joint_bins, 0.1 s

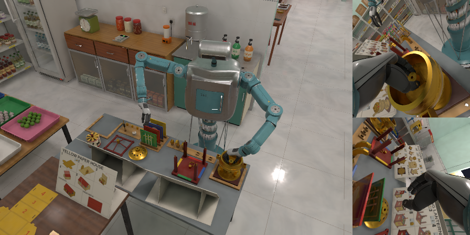R joints 42 102 -55 124 85 -16 -24, 431 -394 248, 38 -13 -92, 68 71 18, 28, tips 15 25 124, 20 68 125, 4 68 125. L joints 80 44 -91 71 121 -66 -86, 503 230 127, 1 0 -100, 18 98 0, 24, tips 17 -28 124, 22 -67 125, 4 -67 125. Torso joints 316. Base. Camera 1635 196 1404, -73 -22 -64, -28 96 -1

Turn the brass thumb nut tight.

128 128 128 128 128 128 128 74 128 128 128 128 128 128 128 128 128 130 108 127 101 121 97 88 23 128 128 128 128 128 128 128 128 128 128 128 128 128
